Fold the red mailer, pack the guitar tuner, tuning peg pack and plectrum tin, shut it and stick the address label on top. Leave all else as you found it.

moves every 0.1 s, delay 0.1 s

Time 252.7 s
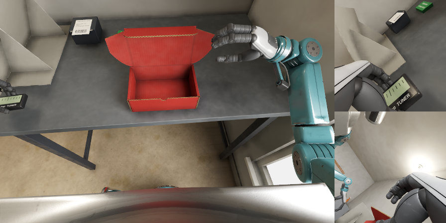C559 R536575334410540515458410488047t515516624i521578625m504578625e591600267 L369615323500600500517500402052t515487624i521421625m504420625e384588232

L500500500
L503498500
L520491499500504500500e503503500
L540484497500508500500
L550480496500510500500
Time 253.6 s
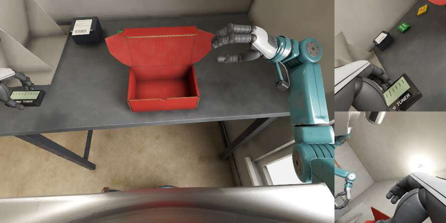C559 R536575334410540515458410488047t515516624i521578625m504578625e591600267 L396604321499600500498500400052t515487624i521421625m504420625e385589235

L552487501500509499500
L552492504500509499500
L551496507500508500500e514507529
L551500509500506500500e519510531
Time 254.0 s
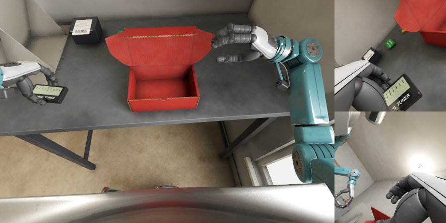C559 R536575334410540515458410488047t515516624i521578625m504578625e591600267 L418600322500600500486500401052t515487624i521421625m504420625e388590245

L551502510500506499500e522510531
L550503511500506499500
L550503511500506500500
L551503511500506500500
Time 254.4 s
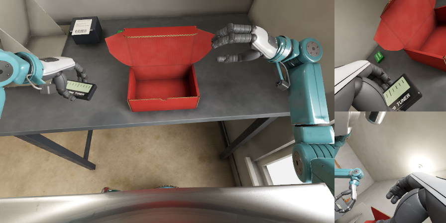C559 R536575334410540515458410488047t515516624i521578625m504578625e591600267 L439600326500600500477500403052t515487624i521421625m504420625e398594258

L551503511500506499500
L550504510500506499500
L550504510500506500500
L551503510500506500500
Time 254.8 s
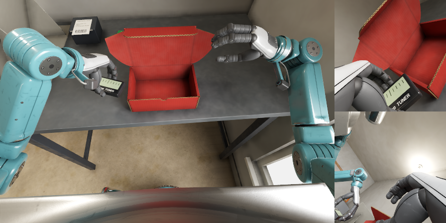C559 R536575334410540515458410488047t515516624i521578625m504578625e591600267 L461602330500600500469500405052t515487624i521421625m504420625e412596269

L551503511501506499500
L551503511501506499500
L550504510500506500500
L550504511500506500500e525488521
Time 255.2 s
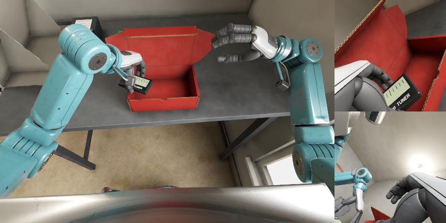C559 R536575334410540515458410488047t515516624i521578625m504578625e591600267 L483603335500600500460500408052t515487624i521421625m504420625e427595277

L547507513500505499500e515482523
L530518518500503499500e508488514
L513530521501502499500e504499502
L502539515
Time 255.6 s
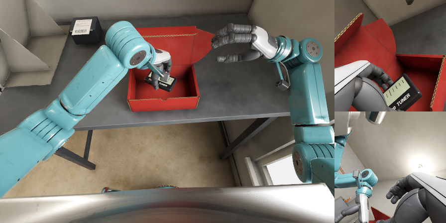C559 R536575334410540515458410488047t515516624i521578625m504578625e591600267 L499609341499600500455499411052t515487624i521421625m504420625e432590283

L499543507
L498540503500500500500
L499533501t501492500i499506500m500503500
L499519501t500497500i500502500m500501500
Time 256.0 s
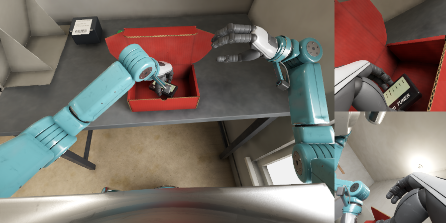C559 R536575334410540515458410488047t515516624i521578625m504578625e591600267 L499626344500600500454500411052t515487624i521421625m504420625e432595279

Lt500501500i500499500m500499500
Lt500501500m500498500
Lt500502500i500498500m500498500
Lt500502500i500497500m500497500
Lt500505500i500493500m500495500
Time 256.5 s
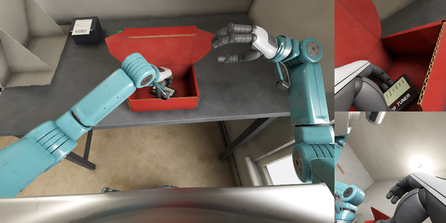C559 R536575334410540515458410488047t515516624i521578625m504578625e591600267 L499629344500600500454500411056t515490625i521419626m504418625e432595278

Lt500504500i500494500
Lt500502500m500497500
Li500499500
Lm500499500
hold
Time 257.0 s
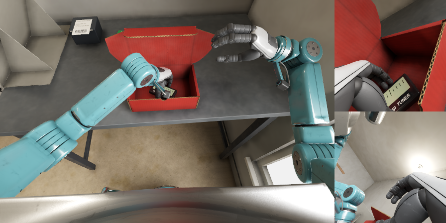C559 R536575334410540515458410488047t515516624i521578625m504578625e591600267 L499629344500600500454500411065t515493625i521413626m504413625e432595278

hold
R501500486 L500482499
R501500471e510508474 L500463498
R502500464 L501455494
R501500466 L498458491t500501500m500499500
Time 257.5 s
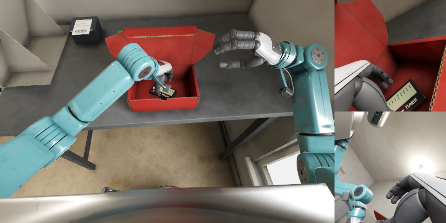C559 R537575325410541516458410488047t515516624i521578625m504578625e594602259 L499617343500600501454500411065t515493625i521413626m504413625e432593281

R501500479 L484469488500503501500
L468480486500507502500i500499500
L456490487500510503500t500501500m500499500
L450493492500512504500t500502500i500498500m500498500
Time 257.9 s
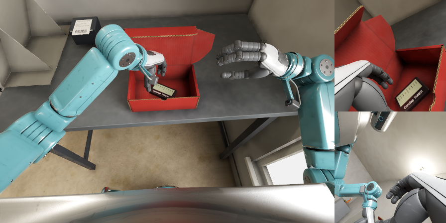C559 R537575319410540515458410488047t515516624i521578625m504578625e595604254 L487607338498600501447500415066t515494625i521412626m504412625e421590280

L447494494500512504500
L447495494499512503500t500502500i500498500m500498500
L447495494499512503500
L447494494500512503500t500502500i500498500m500498500
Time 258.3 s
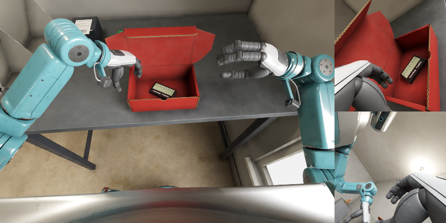C559 R537575319410540515458410488047t515516624i521578625m504578625e595604254 L465605335493600502433497426070t515496625i521411626m504410625e403586274

L447494494501512504500m500499500
L448496495501511504500t500502500i500498500m500498500
L448499498501511504500
L448502502503511504500t500503500i500498500m500497500
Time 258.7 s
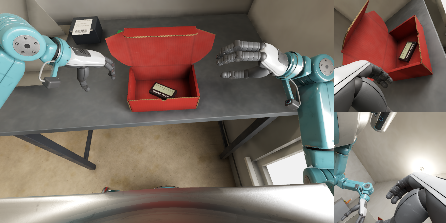C559 R537575319410540515458410488047t515516624i521578625m504578625e595604254 L442603334488599506421494439074t515498625i521409626m504409625e388579265

L450507508505511503500t500502500m500498500
L453512514508510503500t500503500i500497500m500497500
L456517520510509503500
L459519523511509503500t500503500i500497500m500497500
